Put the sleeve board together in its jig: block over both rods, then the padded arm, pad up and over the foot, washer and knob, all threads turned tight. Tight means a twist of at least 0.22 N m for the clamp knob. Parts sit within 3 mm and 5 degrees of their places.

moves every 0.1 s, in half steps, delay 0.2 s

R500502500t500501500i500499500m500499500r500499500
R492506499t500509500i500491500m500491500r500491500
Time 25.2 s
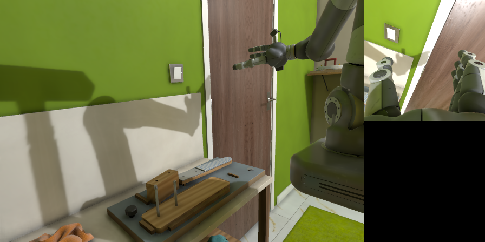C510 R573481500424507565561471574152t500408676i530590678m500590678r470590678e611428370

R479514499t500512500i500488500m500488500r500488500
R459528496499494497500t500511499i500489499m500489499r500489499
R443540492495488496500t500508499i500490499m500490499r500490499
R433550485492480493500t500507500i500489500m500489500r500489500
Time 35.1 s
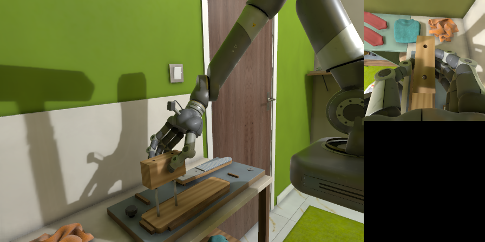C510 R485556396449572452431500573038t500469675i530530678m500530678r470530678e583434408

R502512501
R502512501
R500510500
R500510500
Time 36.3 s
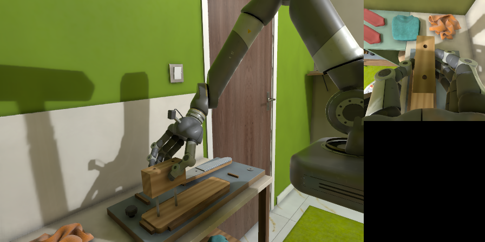C510 R485562396449572452431500573038t500469675i530530678m500530678r470530678e580437412

R500518500
R500528500
R502538501
R502544501
R502546501
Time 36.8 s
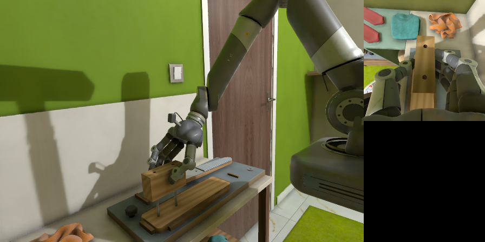C510 R485567396449572452431500572038t500469675i530530678m500530678r470530678e576439416

R502546501
R502540501
R500530500
R500522500
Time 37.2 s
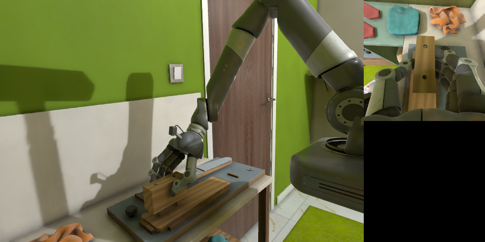C510 R485577396449572452431500572038t500469675i530530678m500530678r470530678e571444423

R502516501
R502508501
R500506500
R501506498
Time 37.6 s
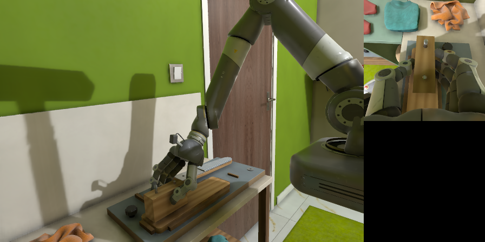C510 R485581396449572452431500573038t500469675i530530678m500530678r470530678e569447425

R500506500
R502506501
hold
hold
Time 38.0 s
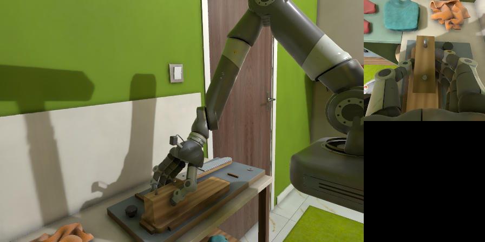C510 R485582396449572452431499572038t500469675i530530678m500530678r470530678e568447426

hold
Rt500510498i500494499m500494499r500494499
R500504500t500499500i500499500m500499500r500499500
R500502500t500499500i500501500m500502500r500502500
R502500501t500498500i500503500m500503500r500503500
R505490504t500497500i500504500m500504500r500504500
R509476510501500498500t500492500i500508500m500507500r500507500
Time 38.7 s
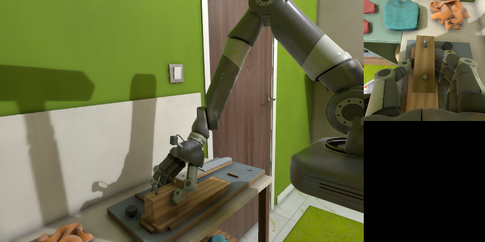C510 R485581396449572452431499573042t500467676i530532678m500532678r470532678e569447425

R516462521506500494500t500484500i500515500m500515500r500515500
R525452532510500489500t500482500i500517500m500517500r500517500
R531450551514502484500t500486500
R536454572518502479500
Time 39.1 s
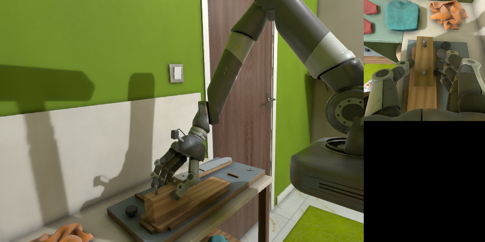C510 R488575399451575455431499573063t500457676i530543678m500543678r470543678e575440417

R535466585519502477500
R535480591520502475500
R534492595521502476500
R532502594521500476500
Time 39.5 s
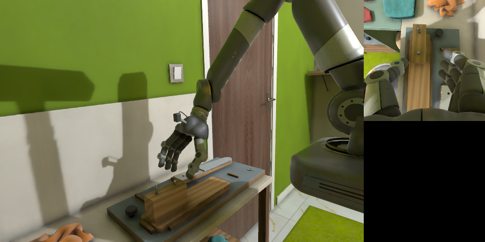C510 R496566415463586466433500574082t500446676i530552678m500552678r470552678e582435408

R532510594521502476500
R530516596521502476500
R527522590521502478500
R525526585521502478500
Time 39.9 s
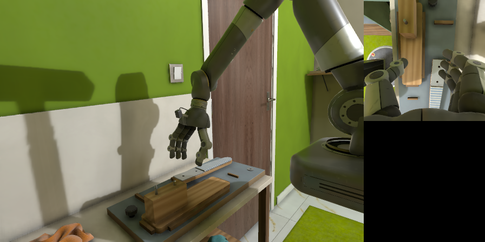C510 R503566436478596480434501575083t500446676i530552678m500552678r470552678e579436409

R521530573519502481500
R516532561516502485500
R513532547510500489500
R509532535507500492500
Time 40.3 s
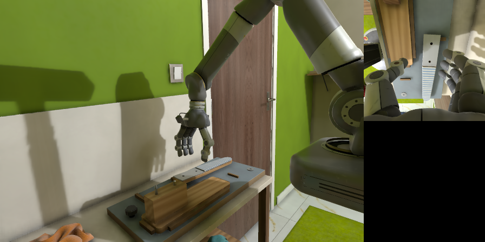C510 R509571454492599493435500576083t500446676i530552678m500552678r470552678e572440412

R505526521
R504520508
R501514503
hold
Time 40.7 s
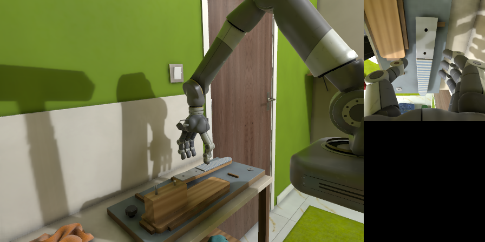C510 R511577460497600497435500576083t500446676i530552678m500552678r470552678e568443415

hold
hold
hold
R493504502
